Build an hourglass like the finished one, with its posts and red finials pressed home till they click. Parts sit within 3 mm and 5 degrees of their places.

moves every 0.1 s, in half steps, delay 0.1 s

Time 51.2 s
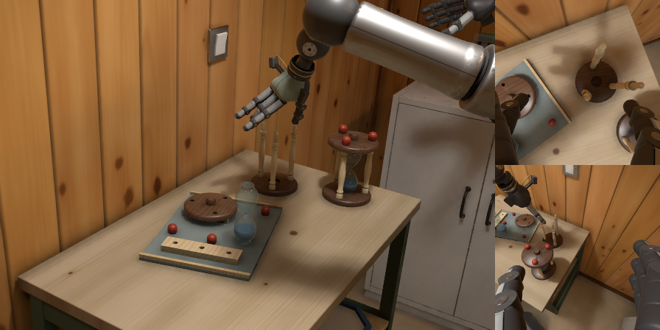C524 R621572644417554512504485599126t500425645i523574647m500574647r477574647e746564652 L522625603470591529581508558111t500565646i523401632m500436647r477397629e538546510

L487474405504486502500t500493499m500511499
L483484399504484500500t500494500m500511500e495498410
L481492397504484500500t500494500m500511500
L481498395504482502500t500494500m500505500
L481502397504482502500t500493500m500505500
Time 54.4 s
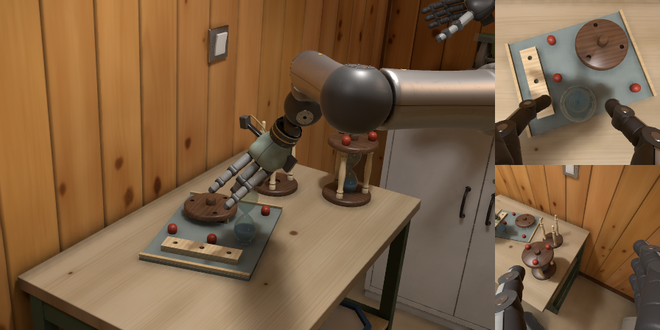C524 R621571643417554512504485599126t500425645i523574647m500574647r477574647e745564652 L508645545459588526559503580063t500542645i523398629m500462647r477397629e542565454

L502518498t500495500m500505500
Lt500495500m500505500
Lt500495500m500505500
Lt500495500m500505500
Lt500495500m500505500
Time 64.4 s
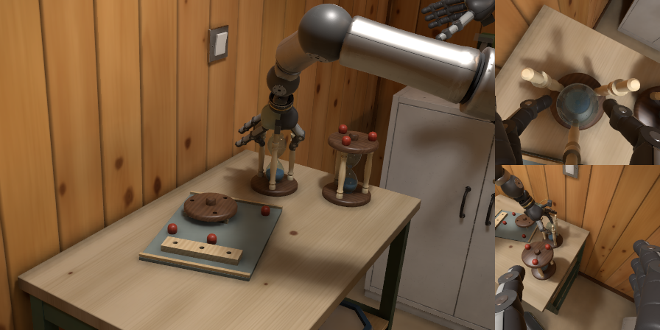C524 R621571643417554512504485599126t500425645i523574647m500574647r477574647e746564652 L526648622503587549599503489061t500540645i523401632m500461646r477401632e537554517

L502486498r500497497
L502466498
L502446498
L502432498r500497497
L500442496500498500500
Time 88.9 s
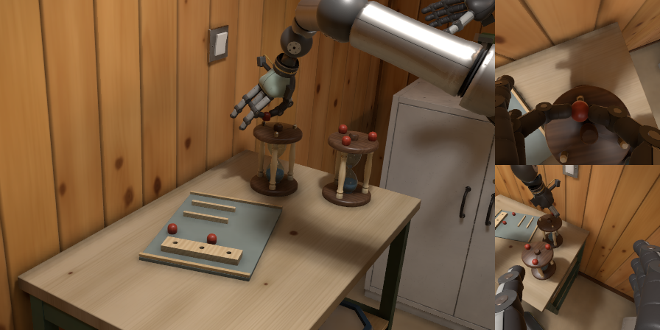C524 R621572644417554512504485599126t500425645i523574647m500574647r477574647e745564652 L516632629475592528583506556015t500520629i523419644m500487630r477422645e547550537

L498502502
L500504498
L500508496
L500510496
L500510496
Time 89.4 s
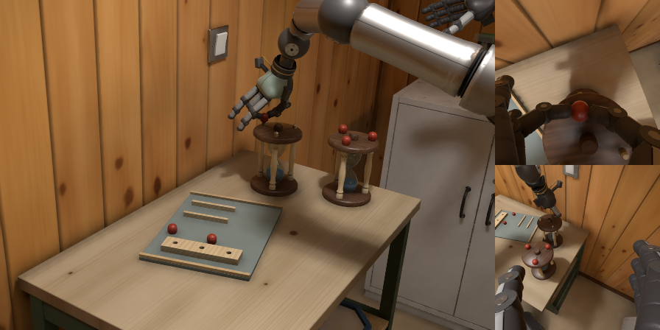C524 R622571643417554512504485599126t500425645i523574647m500574647r477574647e745564652 L516634630474592528583506556015t500520629i523419644m500487630r477422645e547551538

L500506496
hold
hold
L502500496t500490495i500501500m500517489
L502502496t500484491m500525482r500498499
L500502496t500482490m500527479r500499500
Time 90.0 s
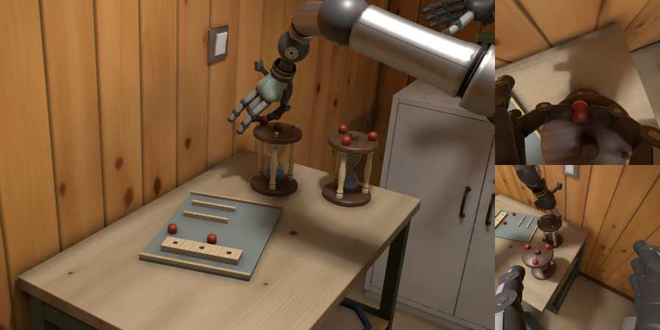C524 R622571643417554512504485599126t500425645i523574647m500574647r477574647e745564652 L516636630474592529583506556015t500520629i523420644m500487630r477422645e547552538

L500504496t500481489i500501500m500528478
L500506498t500480489i500502501r500501501
L502512496m500529478
L502518496
L500526496
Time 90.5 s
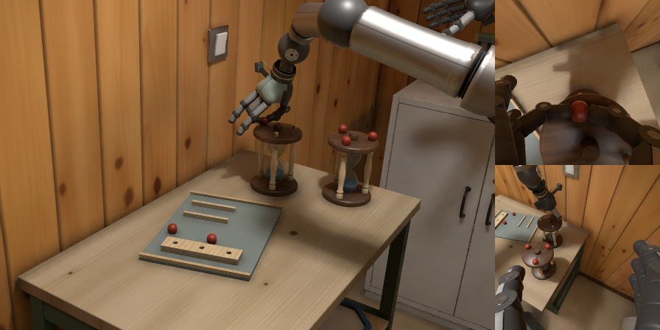C524 R622571643417554512504485599126t500425645i523574647m500574647r477574647e745564652 L516636630474592529583506556015t500519629i523422645m500486630r477422645e547553538

L500532496
L500536496t500481489m500529480
L500536496
hold
L500534494
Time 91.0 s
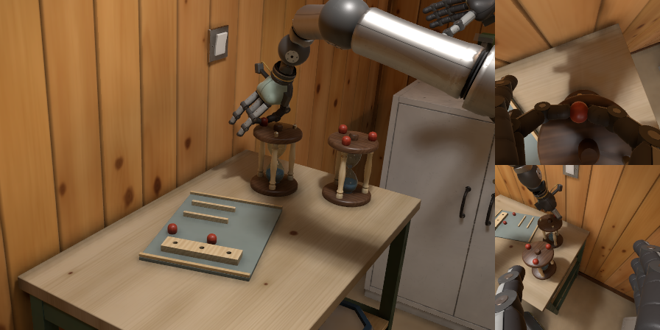C524 R622571643417554512504485599126t500425645i523574647m500574647r477574647e745564652 L516637630474592530583505556016t500519627i523422645m500485629r477422645e547553538

hold
L500532494
L500522494
L500510494
L500502494
L500496494
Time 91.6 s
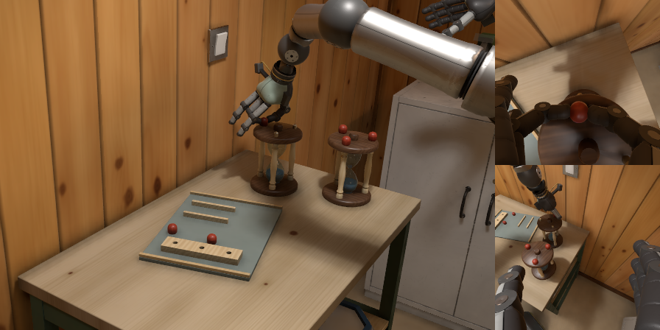C524 R621572644417554512504485599126t500425645i523574647m500574647r477574647e745565652 L516637630474592529583506556015t500519628i523422645m500486630r477422645e547553538

L500492496500502500500
L500490496
hold
Lt500480487m500529477
hold
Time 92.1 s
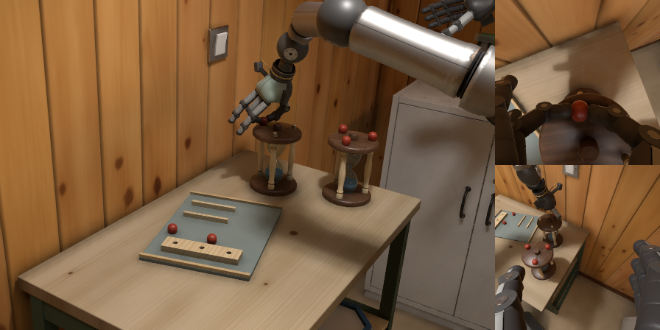C524 R621571643417554512504485599126t500425645i523574647m500574647r477574647e745564652 L515636630475592529583506555015t500519629i523422645m500487631r477422645e547552538

hold
hold
L502504496t500485491m500523484
L502510496t500495498m500509496
Lt500501500m500501500
L502498496m500499500
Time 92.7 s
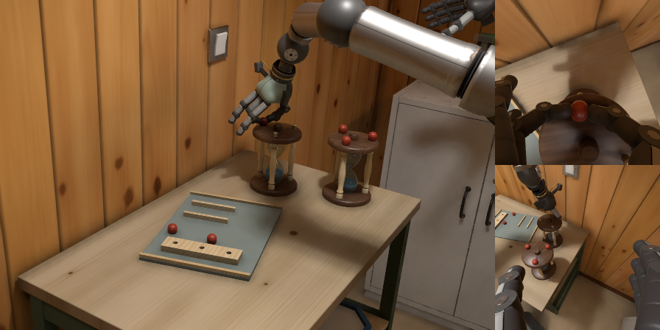C524 R622571643417554512504485599126t500425645i523574647m500574647r477574647e745564652 L516636630474592529583506555015t500519629i523422645m500486631r477422645e547552538

L500482496500498500500t500501500
L500462496500496500500t500501500
L497444484500488500500t500503500m500498500
L494442470500480500500t500506500i500488494m500492500r500488493e506466492
L489462450500474500500t500508500i500486492m500489499r500483490
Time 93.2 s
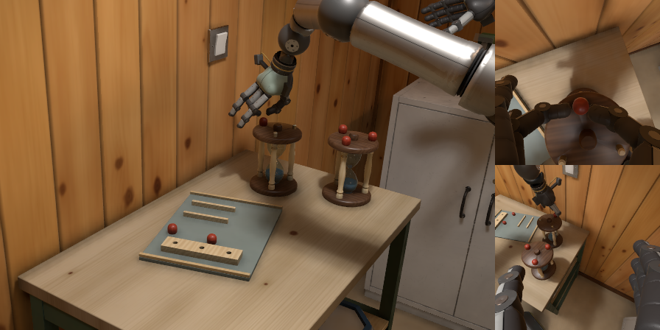C524 R621571644417554512504485599126t500425645i523574647m500574647r477574647e746564652 L515627628473592527579506561019t500522629i523422645m500485631r477422645e548546536

L485486437500470500500t500510500i500483489m500488499r500482489
L480504429500466500500t500507501i500485489r500487491
L480512429500464500500t500504501m500495500r500491493
L483518433500464500500t500501500i500493495
L485520437500464500500i500496497r500496497
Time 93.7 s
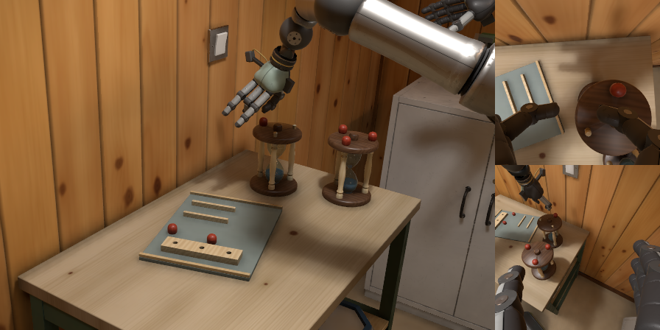C524 R621571643417554512504485599126t500425645i523574647m500574647r477574647e745564652 L510626611466592517557506582042t500531630i523400632m500472631r477400632e543545526

L485520439500464500500
L483520443500466500500
L483522443498466498500r500498498e496504492
L483520445498464498500e502494498
L485520445500464500500e500496496
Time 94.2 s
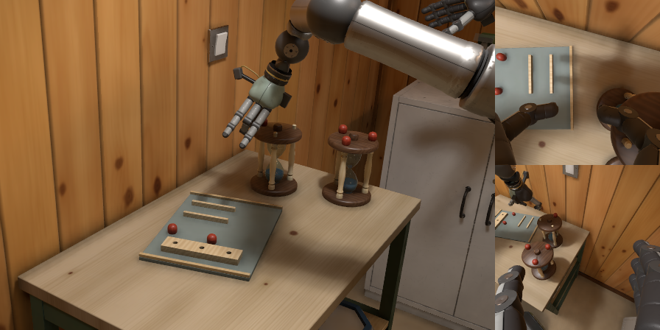C524 R621571643417554512504485599126t500425645i523574647m500574647r477574647e746564652 L505632595462593505527506596042t500531629i523397629m500471631r477399631e541546521

L485520447500466500500
L483522445500464500500
L483524445500464500500
L483522447500466500500e498504498
L483522445500464500500
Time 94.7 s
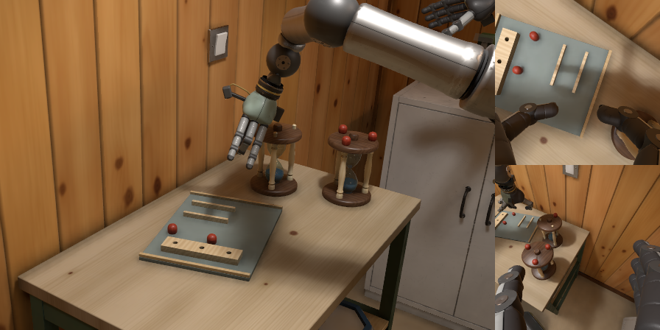C524 R621571643417554512504485599126t500425645i523574647m500574647r477574647e746564652 L501639580463593492493506600042t500531629i523397629m500471631r477399631e539548518

L485522445500464500500
L485526443498466500500e496514496
L483528441498464500500e500504500
L481526443500464500500e498506498
L481528439500464500500e493514490
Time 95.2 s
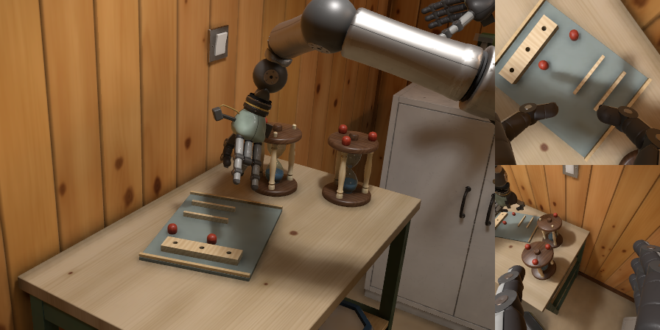C524 R621571643417554512504485599126t500425645i523574647m500574647r477574647e745564652 L496646565468592479459506591042t500531629i523397629m500471631r477399631e538550516

L481532435500464500500
L480538431500466500500
L480542431500466500500
L483546439500470500500
L485546451500478502500
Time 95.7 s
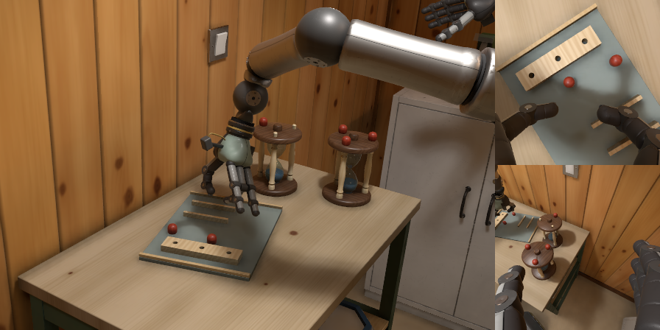C524 R621571643417554512504485599126t500425645i523574647m500574647r477574647e746564652 L490656548477593470432506573042t500531629i523397629m500471631r477399631e535558510

L492540468500488502500
L497530484
L500518494
L502508496
L502502498
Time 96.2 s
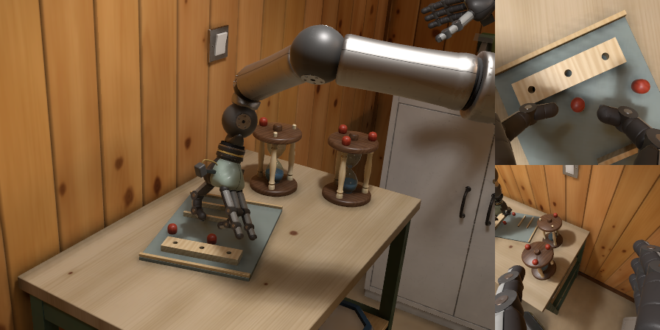C524 R621571643417554512504485599126t500425645i523574647m500574647r477574647e746564652 L488665542478592468426506567042t500531629i523397629m500471631r477399631e534562509

hold
hold
L502498500
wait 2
L502498500
L504498500
L504500500
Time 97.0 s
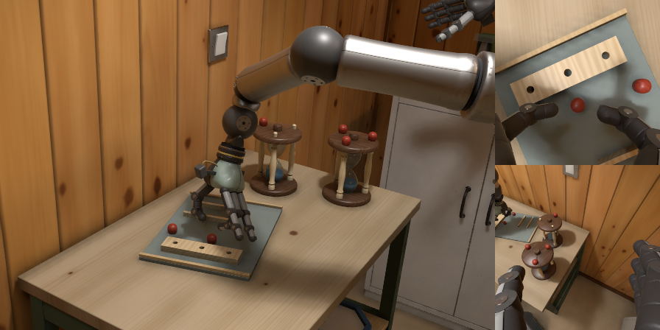C524 R621571643417554512504485599126t500425645i523574647m500574647r477574647e746564652 L488665542478592468426506567042t500531629i523397629m500471631r477399631e534562509

hold
hold
hold
L502506498t500495500m500503500r500498498
L502516496t500494500m500505500
L502522496
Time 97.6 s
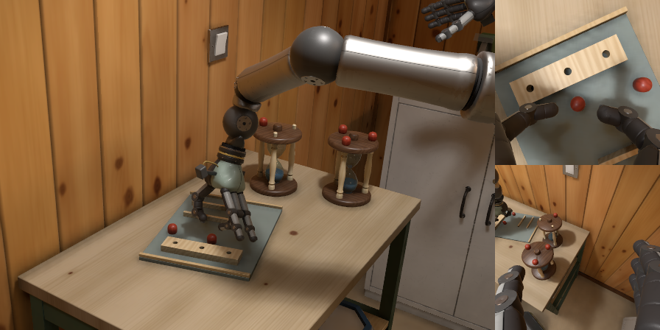C524 R621571643417554512504485599126t500425645i523574647m500574647r477574647e746564652 L489667542478592469426506568039t500529629i523397629m500472631r477399631e534564509

L504526496t500496500m500505500
L504524498m500505500
L502522498500500500500t500498500m500505500
L500514498t500497499m500505500
L502510498t500497499m500505500
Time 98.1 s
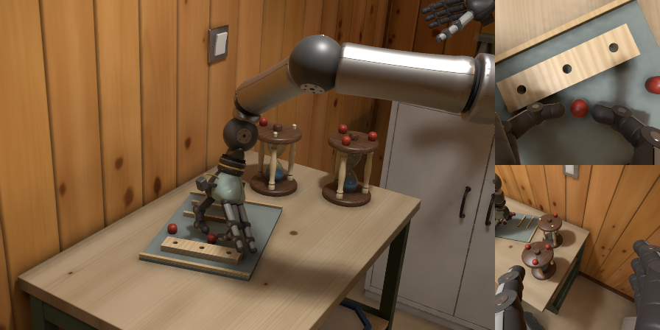C524 R621571643417554512504485599126t500425645i523574647m500574647r477574647e746564652 L489673542479592468426506567027t500524630i523397629m500480631r477400631e534567511

L502504498t500496499m500505500
Lt500496500m500505500
Lt500496500m500505500
Lt500501500m500501500
L502496498t500498498i500501501m500505497r500499499
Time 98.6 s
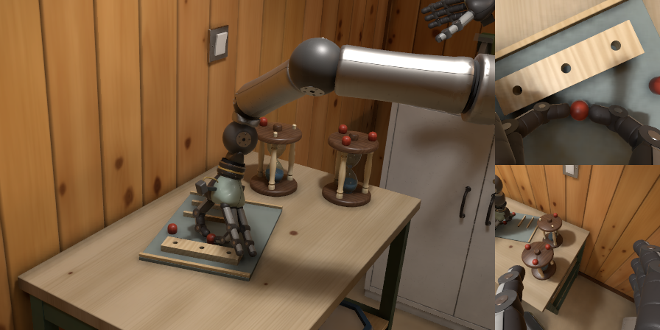C524 R621571643417554512504485599126t500425645i523574647m500574647r477574647e746564652 L489674542478592468426506567018t500521629i523397629m500485631r477400631e534568511

L502490498t500495497i500504504m500510494r500502502
L500480498t500491495i500508506m500513492r500505504
L502472498t500492496i500508506r500507505
L502468498t500490496i500506505m500513494r500507505
L500470500i500507504r500507505
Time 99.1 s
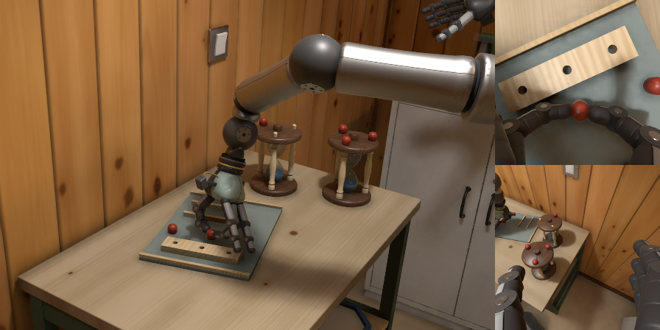C524 R621571643417554512504485599126t500425645i523574647m500574647r477574647e746564652 L489670542478592468426506568016t500520628i523405635m500487630r477406636e534565509

L502482498i500507504m500514493r500507504
Li500507504r500507504
Li500507504r500506503
Li500507504r500506503
L502496502i500507504r500506503
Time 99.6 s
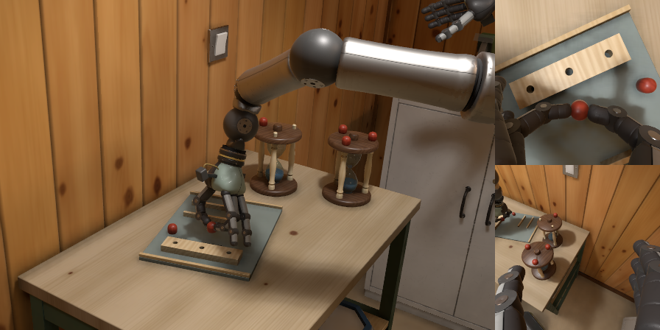C524 R621571643417554512504485599126t500425645i523574647m500574647r477574647e746564652 L489667542478592468426506567016t500520629i523415641m500486631r477415642e534564509

L511484511500504500500i500506503r500506503
L519470523500506500500
L528454537500510500500e507472518
L537442548500516500500e511460521
L543436556500520500500
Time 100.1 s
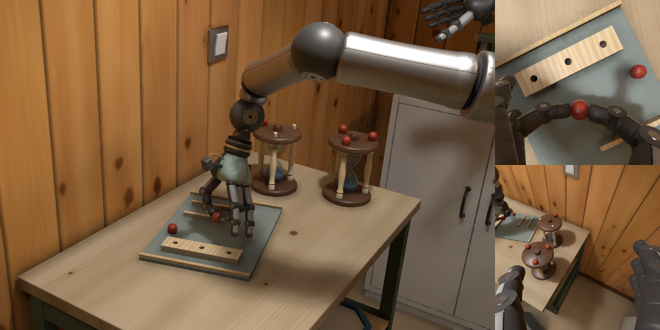C524 R621571643417554512504485599126t500425645i523574647m500574647r477574647e746564652 L493659548476592470431506572016t500520629i523421645m500486631r477421645e535557511

L545436562500522500500e518454533
L548440568500524500500e524448541
L550446570500526498500e524458545
L550450572500526498500e529460549
L548454574500526500500e535456552
